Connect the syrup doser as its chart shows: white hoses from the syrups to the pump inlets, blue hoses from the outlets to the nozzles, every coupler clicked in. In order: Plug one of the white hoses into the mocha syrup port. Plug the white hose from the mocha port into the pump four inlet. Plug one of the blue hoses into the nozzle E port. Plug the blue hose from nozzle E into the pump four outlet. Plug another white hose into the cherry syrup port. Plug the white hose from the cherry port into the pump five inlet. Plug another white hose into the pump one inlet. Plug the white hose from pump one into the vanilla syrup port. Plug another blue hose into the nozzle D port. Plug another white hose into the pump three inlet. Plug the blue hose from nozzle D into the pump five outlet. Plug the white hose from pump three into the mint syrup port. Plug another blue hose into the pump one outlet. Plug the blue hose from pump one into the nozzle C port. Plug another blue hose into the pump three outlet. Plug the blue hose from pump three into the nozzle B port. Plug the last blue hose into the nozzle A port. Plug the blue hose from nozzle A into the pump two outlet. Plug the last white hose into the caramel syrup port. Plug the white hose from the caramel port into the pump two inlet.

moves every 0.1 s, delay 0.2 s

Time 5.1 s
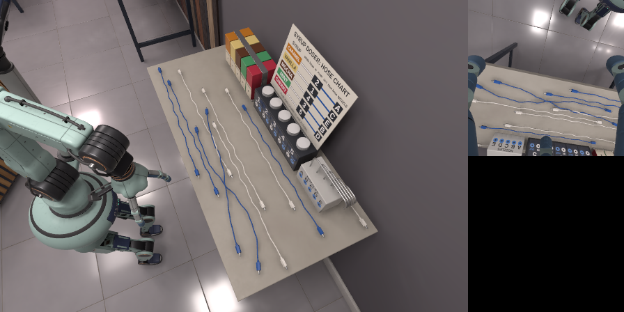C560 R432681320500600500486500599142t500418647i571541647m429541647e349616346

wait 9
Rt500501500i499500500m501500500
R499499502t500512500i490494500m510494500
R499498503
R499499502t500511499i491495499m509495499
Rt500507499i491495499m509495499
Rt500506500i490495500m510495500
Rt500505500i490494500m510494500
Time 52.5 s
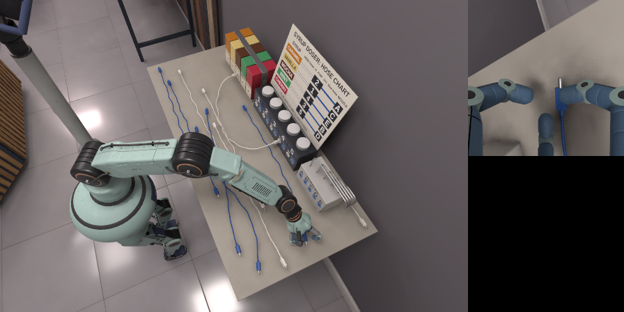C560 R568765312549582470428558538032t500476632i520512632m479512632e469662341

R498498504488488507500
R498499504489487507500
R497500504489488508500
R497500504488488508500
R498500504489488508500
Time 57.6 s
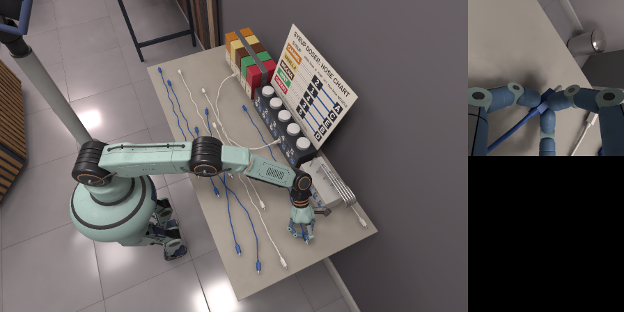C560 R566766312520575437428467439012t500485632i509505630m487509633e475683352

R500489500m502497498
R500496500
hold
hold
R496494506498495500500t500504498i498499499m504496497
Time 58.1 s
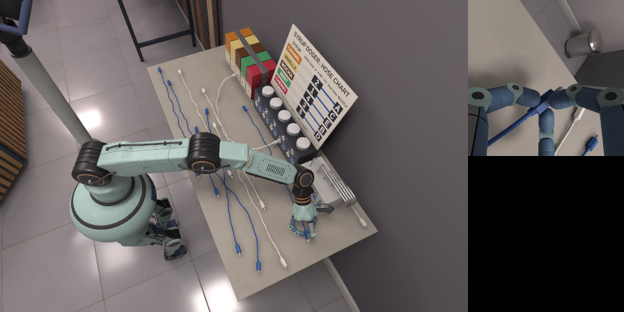C560 R566760312520575437428467439013t500484632i511506631m486508633e474677352

R492489511496490499500i497498498m505495496
R490489512496486498500t500505497i496498498m506495496
R491493510495484498500i498499499m505495496
R493494508495483498500t500505497i498499499m506494495
R494495507496483498500t500506496i498499499m508493494
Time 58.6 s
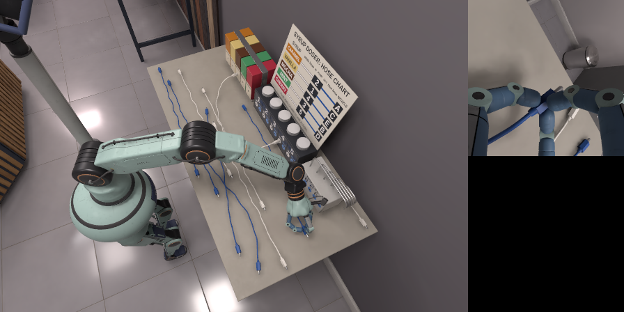C560 R563756315531571437438465430011t500485632i508505629m487509633e471666354

R494495507497482497500t500507495i497498498m508492493
R494496507497482497500t500507496
R494496507497483498500i498499500
R495497508497482498500i500499501
R495497508498482498500i500500501
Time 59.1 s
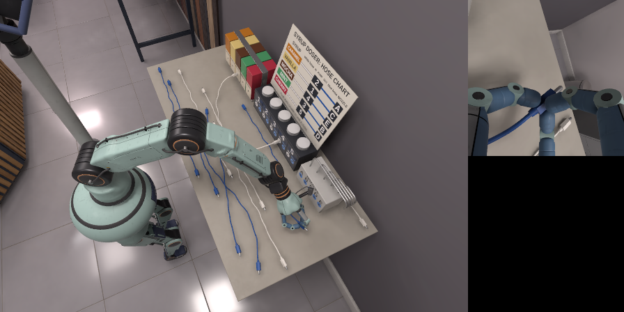C560 R561753320554564446462462416010t500485632i507504628m487509633e465653354

R495498507498482498500t500507495
R496499508499481498500
R497500509499481499500m508491492
R498500509499482499500t500508494i499499500m510490491
R500500509500481500500t500509494i498498500m511489490
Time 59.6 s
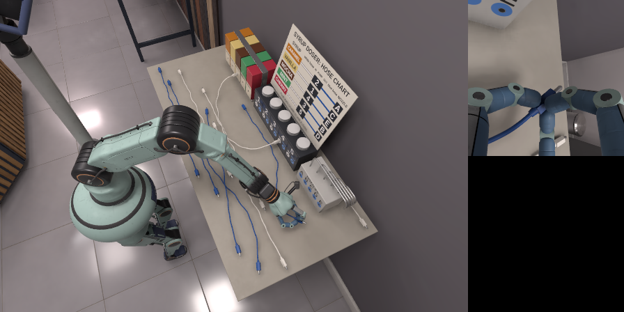C560 R559752325572560466490460409009t500485632i507504628m487509633e461645351

R502501508500481501500t500510493i497498499m512489489
R504502507500481501500
R505502507500481502500m512488489
R506502506500482502500
R508501505500482502500
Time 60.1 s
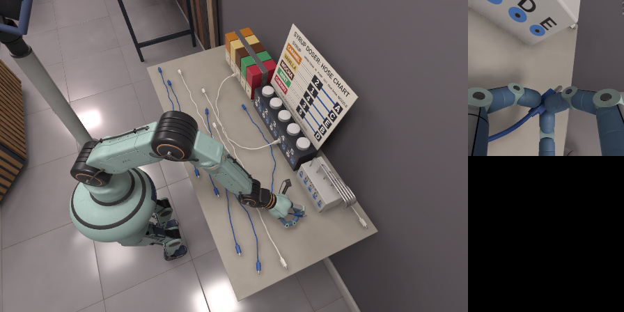C560 R559753330579561492522460411009t500485632i506504628m487509633e460644345

R508502504500482503500
R508502504499482504500i498498500m512488488
R508503504499483504500
R509503505499482504500
R510505505499482504500t500508494i503501503m508490491
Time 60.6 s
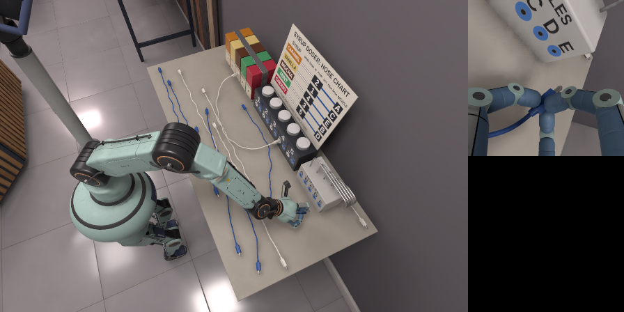C560 R563754334574566516551461423009t500485632i506503628m487509633e461647338

R514509506498484504500i502500503m510489490
R517513508498487503500i503501503m508489491
R516515508499492502500
R512514506
R506508504
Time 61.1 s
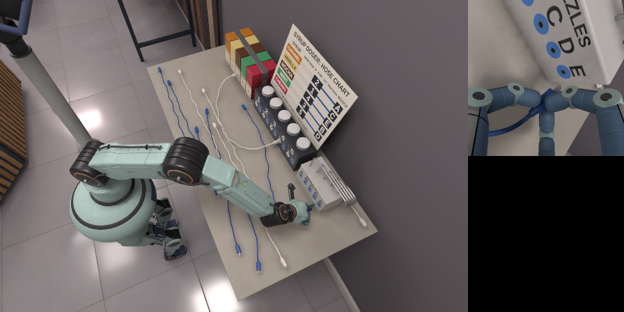C560 R570759338562571533573464442010t500485632i507504629m487509633e466657334

R502503502
R500500500500500499500
hold
hold
R503499504502501496500t500507494m508490491
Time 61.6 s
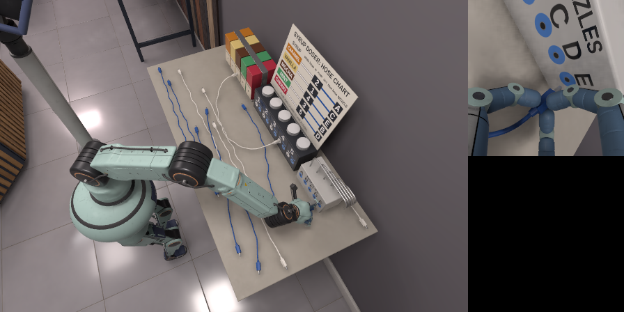C560 R572762339562571534573463443011t500485632i509504630m487509633e468662334

R506500507504502494500t500507495m507490492
R506501505503502495500t500506495i501501502
R505501501m507491493
R505502499i502501502
R504502500i501501501
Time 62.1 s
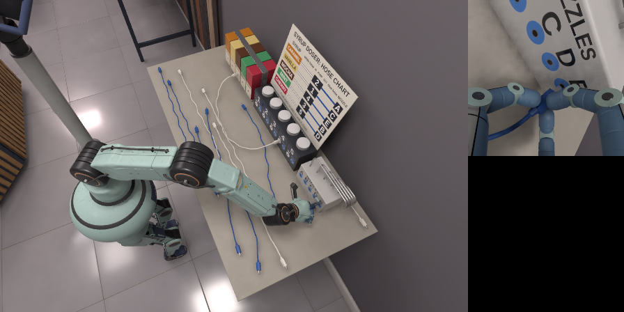C560 R575762341567565535570461440011t500485632i509504631m487508633e469663335

R502500501502500496500
R501498501503500493500m506492493
R500497500503500491500t500506496
R501496501504500491500i496498496m507493494
R502497501504500491500t500503498i499500498m504496497
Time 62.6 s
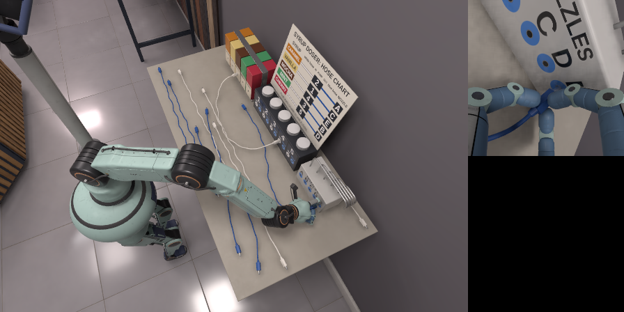C560 R576762342571560537567459438012t500485632i510505632m487508632e469665334

R503497501503500492500t500504498m505496497
R503499502502500494500
R504500502t500505497m506495496
R504500502501500498500t500506496i498499499m507495495
Rt500507496i497498498m508494494
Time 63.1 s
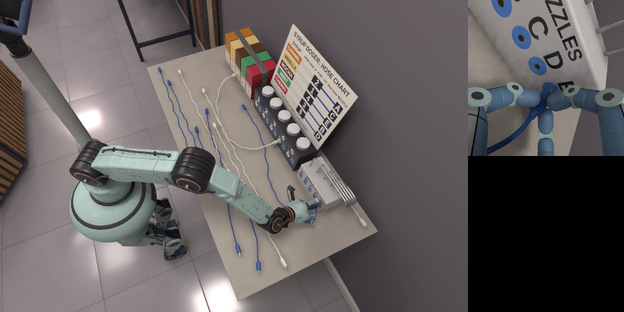C560 R577760342578548540561454435012t500484632i509505630m486508632e470667333

Rm509494494
Rt500508495i497498498m510493493
hold
Rm510492493
R503500502
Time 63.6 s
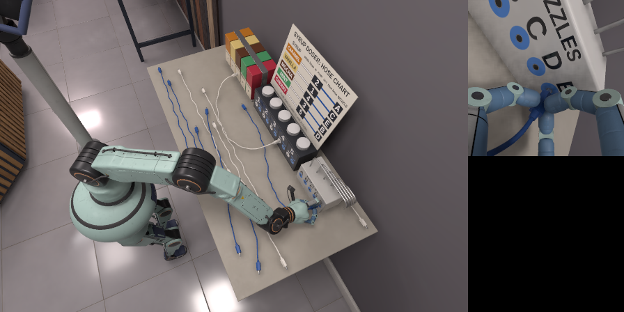C560 R577760342579546540560453435010t500484632i506503628m486509632e470668333

hold
R504500503
hold
hold
R500499501t500506496m507494495
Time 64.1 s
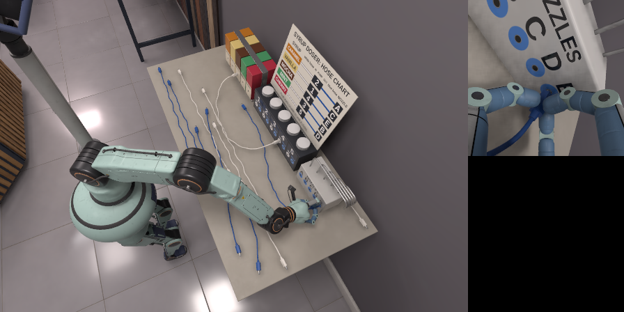C560 R578760342579546540560453435009t500484632i505503627m486509632e470668333

Rt500502499m503498499
R500500501t500499500i501501500m499500500
Rt500498500i502501500m498501500
R496502499502501499500t500498500
R491505496503503498500
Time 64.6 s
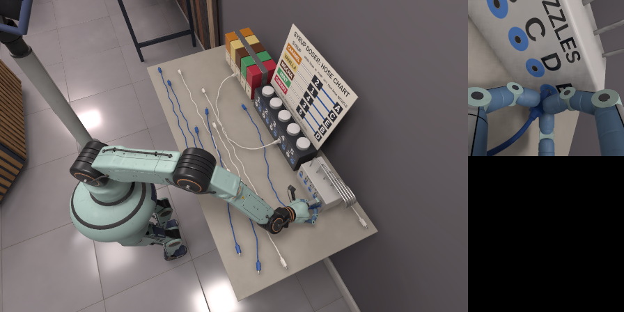C560 R578760342579546540560453435010t500484632i505503627m486509632e470668333

R489505495503504498500
R491503496502504498500t500506500i503502505m504497500
R496502498501502499500i505503505
hold
R501500500t500503500m504497500
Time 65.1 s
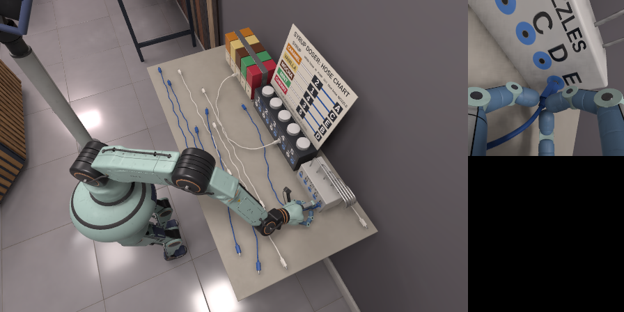C560 R574761340583542537555454430011t500485632i508504630m486509632e470667332

R502499501t500505497i493496496m508495495
R504498502t500511492i484491488m514492488
R505498503t500512491i482490486m516491486
R507498504t500511493i485491489m514492489
R510499505t500509494i487492491m512493490
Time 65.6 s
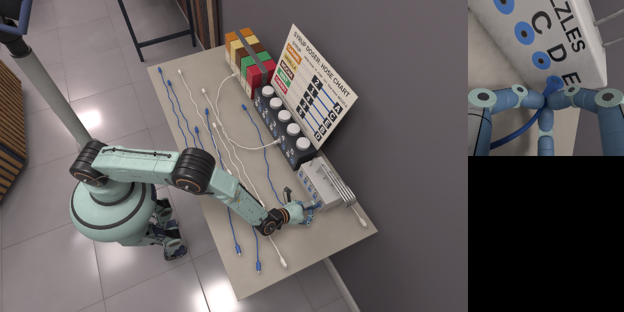C560 R575761340583542537555455430006t500489631i509505631m490506632e470668332

R513499506i488493492m511494492
R514499507t500508495i489494493m511495492
R512499506i490494493m510495493
R512498507i489494493m511495492
R512500507t500510495i488493492m513494491
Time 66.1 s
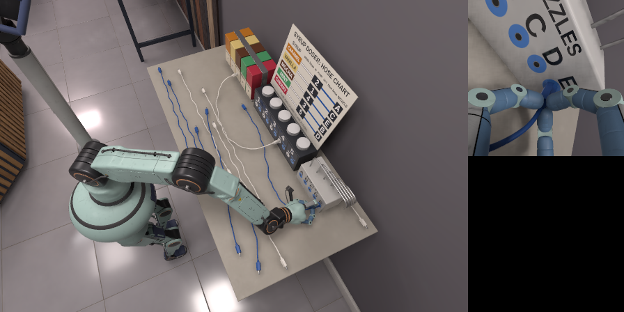C560 R576761341582543537555455430006t500488631i508505630m489505631e470668333

R511502506t500512494i487492490m515493490
R511503506t500513493i485491489m517492488
R510504505i485491488
R505503503m518492487
R500501501
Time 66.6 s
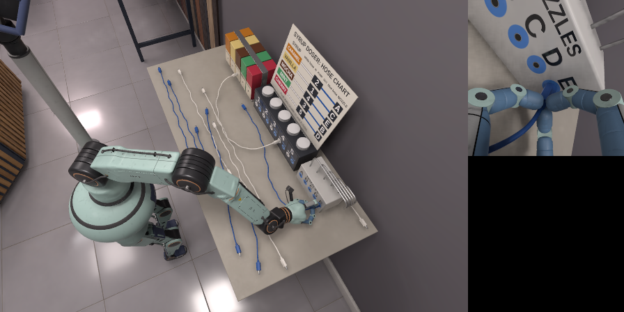C560 R576761341583542537555455430007t500488630i507505630m488505631e470669333

R497501500m517492487
R495501498i486491489m516492488
Rt500510493i488492490m514493489
Rt500508495i493495496m511493492
Rt500506496i495497498m509494494
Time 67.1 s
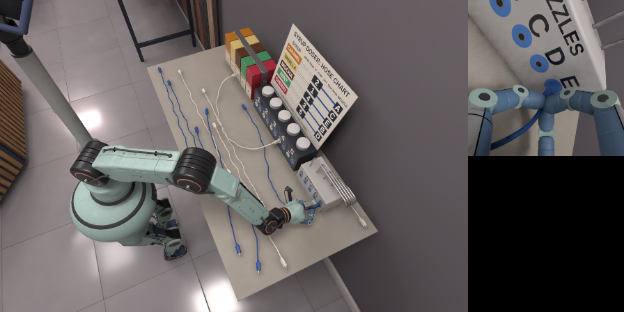C560 R575761341583542537555454430003t500490632i504503628m489507632e470668333

Rt500504497i498498500m506496496
Rt500504497m505496496
Rt500500498i502501501m501498497
R499498500t500492501i510506502m494502499
R496493499t500487501i516509503m490505500
R492487500t500488501m489506501
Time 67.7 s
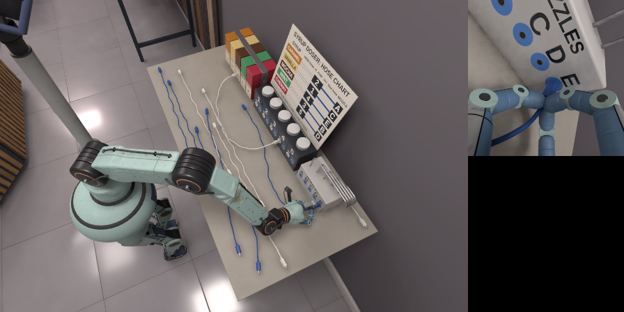C560 R575761341583542537555454430002t500490632i505503630m490507633e470668332

R483484505m493504501
R474483511
R465487520500498501500
R460491527500496502500
R458494531499493503500
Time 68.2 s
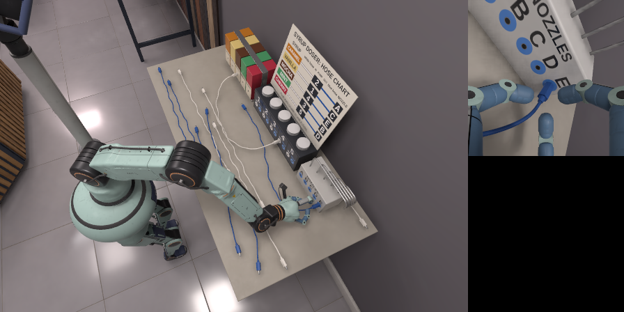C560 R568755342583542537555454430031t500476633i520512633m480512633e466658334

R459496532498491503500
R462498536498488504500
R465499541497486505500
R472499544497486506500
R477500548497485506500
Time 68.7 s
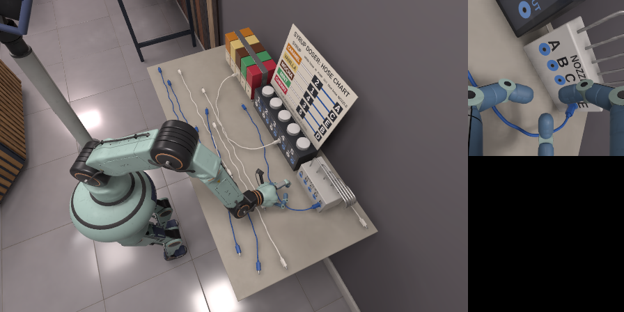C560 R545751358575547546565455439032t500476633i520512633m479512633e460645340

R481500549497485505500
R483500551496486505500
R484500551496486504500
R484501551496486504500
R484500550495486504500
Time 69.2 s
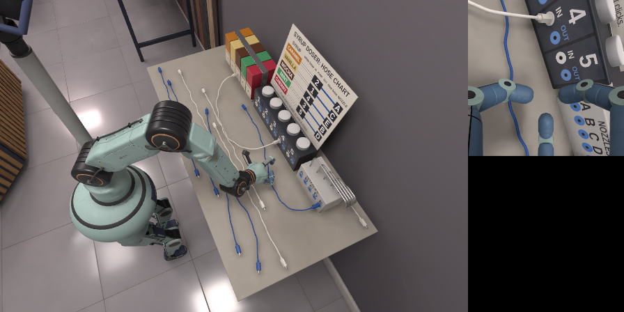C560 R532751383557557559582459461032t500476633i520512633m479512633e456639350

R484500550495486504500
R484501551495486503500
R484501550495486503500
R484500550495487503500
R484500550495487503500
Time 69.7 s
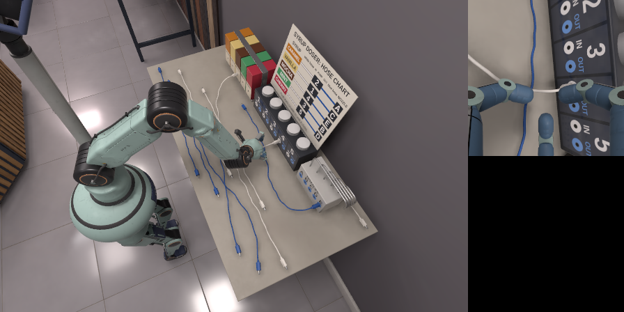C560 R522752411537566566591462487032t500476633i520512633m479512633e454637364

R484502550495487502500
R484505551496488502500
R485508551496490502500
R486509549497493501500
R487510546499496500500
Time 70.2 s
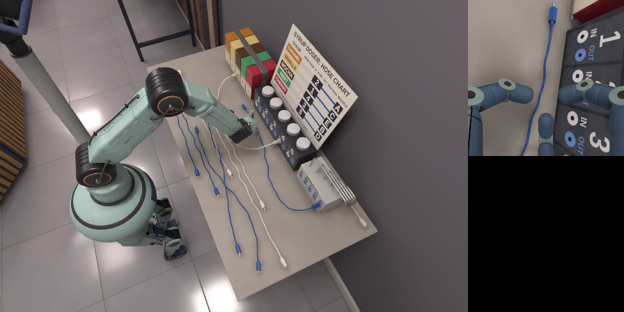C560 R512753438518573566593466513032t500476633i520512633m479512633e451638378

R488510540500498500500
R491508529
R493506521
R497503512
hold
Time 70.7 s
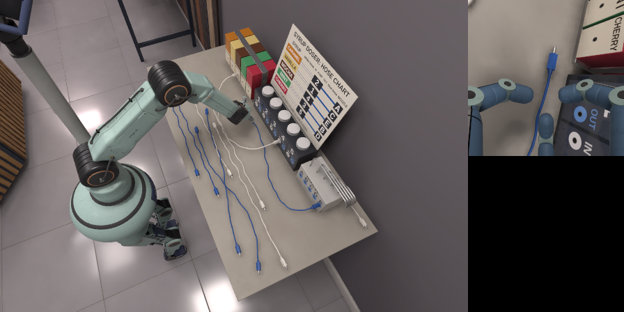C560 R504759460512576564592467521032t500476633i520512633m479512633e450644391

R500500500
hold
R500501501
R502503509498500500500
R504505518496500501500
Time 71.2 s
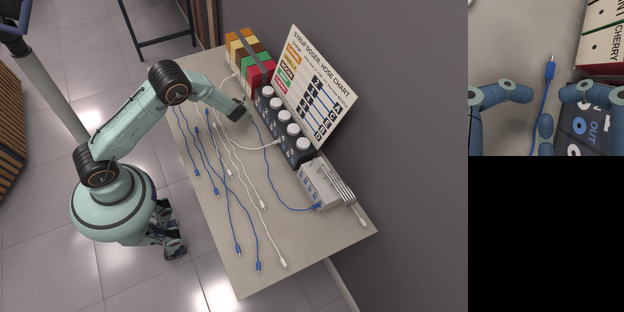C560 R503760463512575565592467521032t500476633i520512633m479512633e449645393

R506508526494500501500
R507511529493500501500
R507513527495500501500
R505515521
R503516512
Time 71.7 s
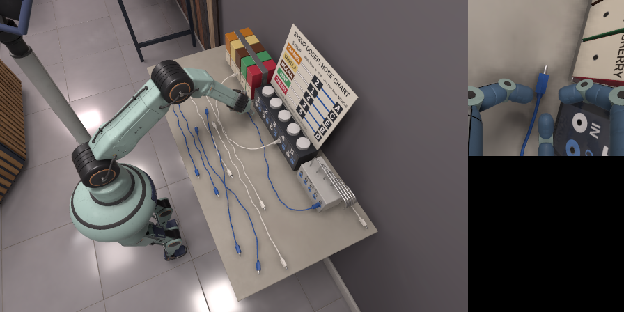C560 R505763473511581558593471524032t500476633i520512633m479512633e449651399

R501514505
R500509501
R500504500
R497502498
R494501497
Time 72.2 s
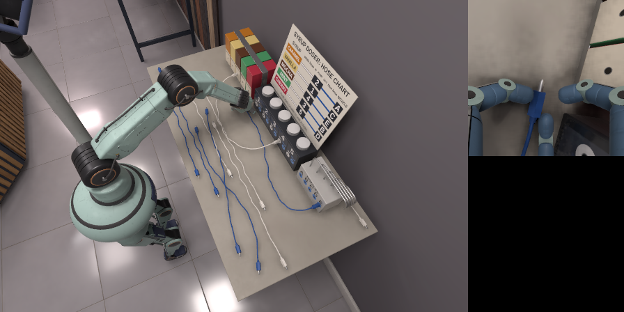C560 R507771479510582557593471524032t500476633i520512633m479512633e451660404

R490500496
R488500495
R488500495
R489501495
R492500496
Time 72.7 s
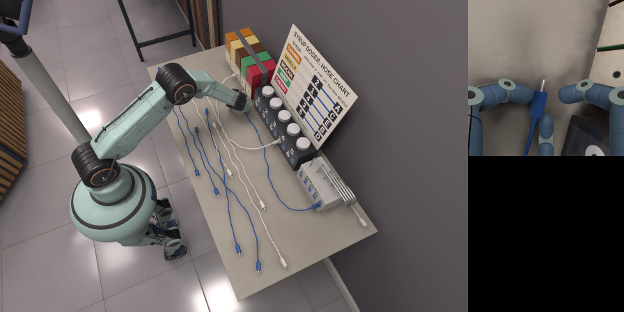C560 R503771477511582557593471524032t500476633i520512633m479512633e450657404

R494498497
R497492499
R500484499
R503479494500496500500
R504480489501491500500
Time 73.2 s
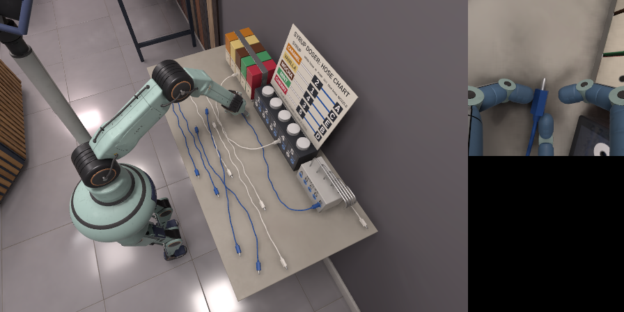C560 R499770475511582557593471524032t500476633i520512633m479512633e448653403

R505487487502486500500
R504494488503482500500
R504498488503481500500
R504498488503481500500
R504498487503480501500
